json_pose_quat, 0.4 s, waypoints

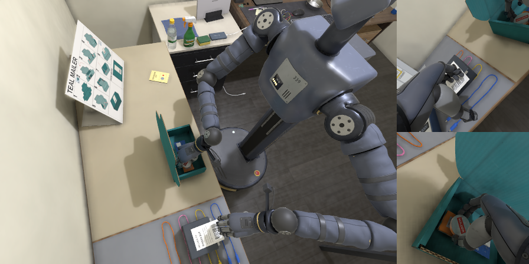R 508 43 852, 0 0 -100, 100 -8 0, 43, tips 15 15 124, 24 73 125, 6 74 125, -10 43 56, -22 42 50. L 452 343 942, -1 1 -100, -93 37 1, 83, tips 15 2 125, 21 -96 125, 4 -96 125, -12 -97 122, -27 -97 106. Base. Camera 669 267 1747, -28 -35 -90, -90 42 12
{"right": {"position": [0.508, 0.043, 0.852], "rotation": [0.002, -0.736, -0.677, 0.000], "gripper": 0.043, "thumb": [0.015, 0.015, 0.124], "index": [0.024, 0.073, 0.125], "middle": [0.006, 0.074, 0.125], "ring": [-0.010, 0.043, 0.056], "little": [-0.022, 0.042, 0.050]}, "left": {"position": [0.452, 0.343, 0.942], "rotation": [0.000, -0.563, 0.826, 0.008], "gripper": 0.083, "thumb": [0.015, 0.002, 0.125], "index": [0.021, -0.096, 0.125], "middle": [0.004, -0.096, 0.125], "ring": [-0.012, -0.097, 0.122], "little": [-0.027, -0.097, 0.106]}, "base": [0.000, 0.000, 0.000]}

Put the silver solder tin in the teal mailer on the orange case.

{"right": {"position": [0.508, 0.042, 0.849], "rotation": [0.003, -0.736, -0.677, 0.001], "gripper": 0.053, "thumb": [0.015, 0.010, 0.124], "index": [0.024, 0.079, 0.125], "middle": [0.006, 0.080, 0.125], "ring": [-0.010, 0.044, 0.055], "little": [-0.021, 0.042, 0.050]}, "left": {"position": [0.452, 0.342, 0.942], "thumb": [0.015, 0.003, 0.125]}}
